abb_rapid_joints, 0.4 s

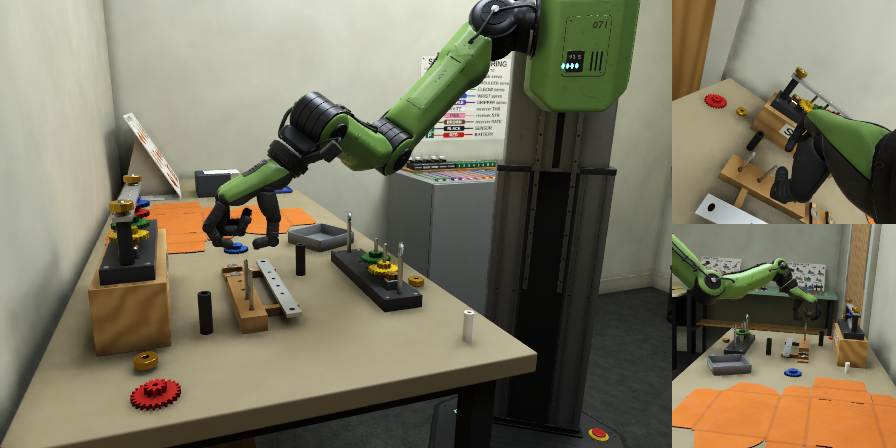R joints 28 34 78 -79 48, 578 -506 98, 5 -8 -100, 54 -84 9, 15, tips 17 26 107, 17 68 108, 6 43 74, -10 40 66. Torso joints 715. Base. Camera 1201 -190 312, -93 -26 -24, -27 96 0
MoveAbsJ [27.5,34.4,77.8,-79.0,48.2], vmax, fine, tool0;
g_MoveTo 14.5;
Set_thumb [17.1,25.9,106.5];
Set_index [17.2,67.6,107.9];
Set_middle [6.0,43.3,74.4];
Set_ring [-10.0,40.3,66.0];
Set_torso [715.1];
Set_base [0.0,0.0,0.0];

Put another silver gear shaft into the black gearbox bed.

MoveAbsJ [25.8,33.8,75.5,-74.1,48.1], vmax, fine, tool0;
g_MoveTo 8.6;
Set_thumb [17.5,29.5,106.5];
Set_index [17.2,62.6,107.9];
Set_middle [6.0,43.3,74.5];
Set_ring [-10.0,40.3,66.6];
